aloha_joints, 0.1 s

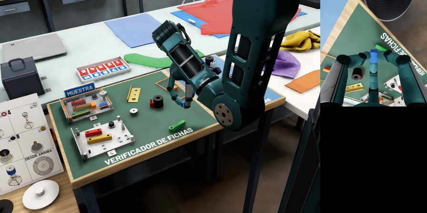R joints 38 -1 119 -40 -111 -110, 265 -215 964, 3 4 -100, 57 82 6, 15, tips 0 -15 152, 14 8 152, -13 8 151. Torso joints 813. Base. Camera 105 513 1479, 26 -77 -58, -96 -27 -6
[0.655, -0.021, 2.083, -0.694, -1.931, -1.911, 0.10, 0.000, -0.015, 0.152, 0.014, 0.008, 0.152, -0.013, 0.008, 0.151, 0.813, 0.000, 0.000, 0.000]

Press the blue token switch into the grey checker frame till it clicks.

[0.476, 0.013, 2.048, -0.644, -1.907, -1.946, 0.00, 0.000, -0.002, 0.145, -0.003, -0.002, 0.141, 0.004, -0.002, 0.141, 0.813, 0.000, 0.000, 0.000]
